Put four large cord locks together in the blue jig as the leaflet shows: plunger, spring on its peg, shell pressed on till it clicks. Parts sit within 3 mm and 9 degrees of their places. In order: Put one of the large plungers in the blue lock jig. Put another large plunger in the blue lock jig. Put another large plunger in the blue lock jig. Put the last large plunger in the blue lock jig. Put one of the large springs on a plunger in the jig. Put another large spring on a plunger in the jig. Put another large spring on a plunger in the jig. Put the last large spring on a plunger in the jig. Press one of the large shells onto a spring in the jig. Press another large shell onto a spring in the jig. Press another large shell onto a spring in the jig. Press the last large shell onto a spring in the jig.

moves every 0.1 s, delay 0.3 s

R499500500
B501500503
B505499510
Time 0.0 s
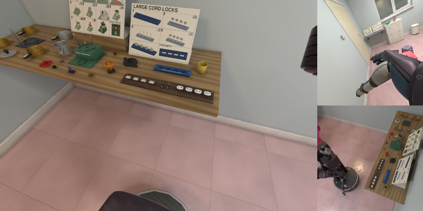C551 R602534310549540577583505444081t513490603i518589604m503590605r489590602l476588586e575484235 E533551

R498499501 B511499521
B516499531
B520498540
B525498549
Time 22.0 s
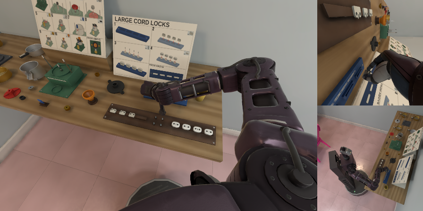C555 R492627362518569570403501524005t513526604i513551606m506537557r492534550l482534546e567566322 E478554

R500500498501500500500
hold
hold
R499499500
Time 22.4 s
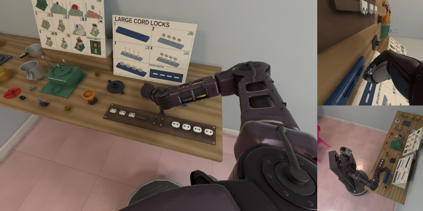C555 R492628363518565574403500524005t512526605i514550605m506537557r492534550l482534545e567569321 E478554

R499499501496501501500
R498500502489503504500
R499500502485504506500
R499501501485505507500e501490502
R500501500489504505500
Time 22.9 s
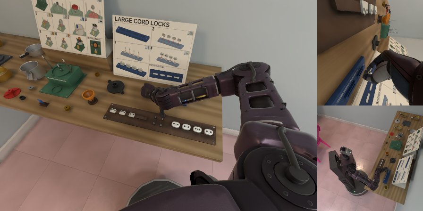C555 R492628363518566573403500525005t512526605i514550605m506537557r492534550l482534545e567569321 E478554

R499502499
R500503499
R500503499
hold
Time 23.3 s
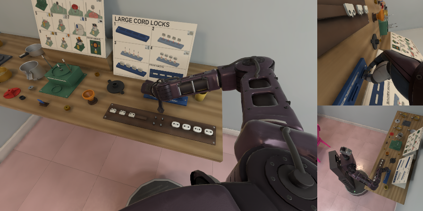C555 R492629363516581557405497531005t512526605i514550605m506537557r492534550l482534545e567565322 E478554

R499500499
R499500499
hold
hold
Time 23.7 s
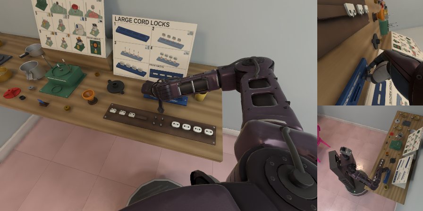C555 R492631363516581556405497531005t512526605i514550605m506537557r492534550l482534545e567566322 E478554

Rt501505499i500496499m500500501r500500501l501500501
Rt501499500i500502500m500500502r500500502l501499502
Rt500493500i499509500m500500505r500500503l500499503
Rt500491500i499511500r500500503l500499503
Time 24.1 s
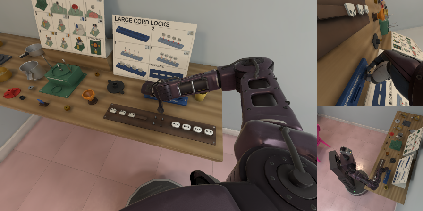C555 R492631363516581556405497531005t512526605i514550605m506537557r492534550l482534545e567566322 E478554

Rl500499502
Rr500500502l500500501
Rl500500501
hold
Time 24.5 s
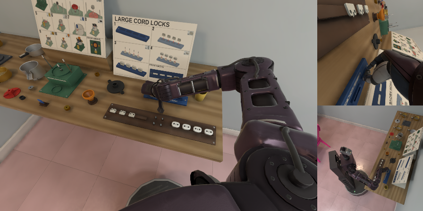C555 R492631363516581556405497531014t512521605i513558605m506537561r492534553l482533548e567566322 E478554

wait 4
R499498498
R499496496
R499492495497500501500
R498487495492499503500
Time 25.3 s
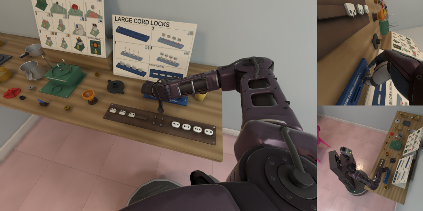C555 R492631363516581556405497531020t512517605i512562606m506537562r492534555l482533550e567566322 E478554

R497487494487499504500
R495489493484499504500
R494492492482499505500
R491494490481499505500
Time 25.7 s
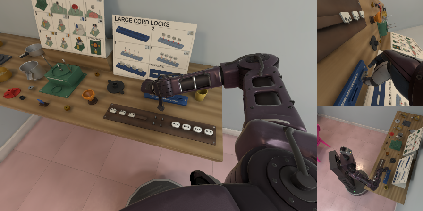C555 R491627361513586550405497530020t512517605i512562606m506537562r492534555l482533550e568563322 E478554

R490495488481499505500
R488496486482498505500
R487497485482499505500
R486498483481499506500e491493504
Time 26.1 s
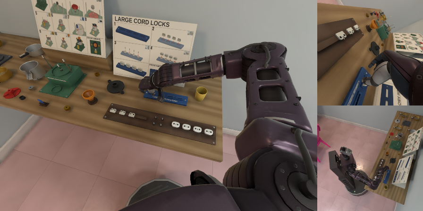C555 R488624357506597525405499530020t512517605i512562606m506537562r492534555l482533550e567556323 E478554

R486499482481499506500
R486500482482499505500
R486502482482499505500
R486503482481499505500
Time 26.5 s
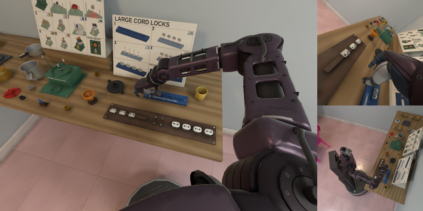C555 R482623350498600498404498528020t512517605i512562606m506537562r492534555l482533550e563552325 E478554

R487504483482499505500
R488505484482499506500
R489506486482499506500
R491506489482498505500
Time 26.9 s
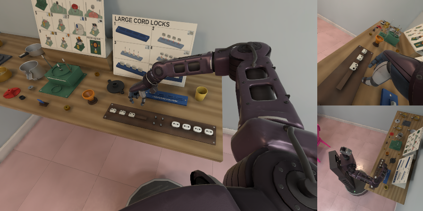C555 R476624341491595472404499527020t512517605i512562606m506537562r492534555l482533550e560558325 E478554

R492507491483498505500
R494508493486499504500
R496507495491500502500
R498503497496500501500
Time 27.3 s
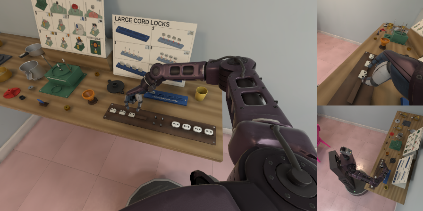C555 R472626336485584447403498525020t512517605i512562606m506537562r492534555l482533550e557568325 E478554

hold
hold
R500502499
R500504499
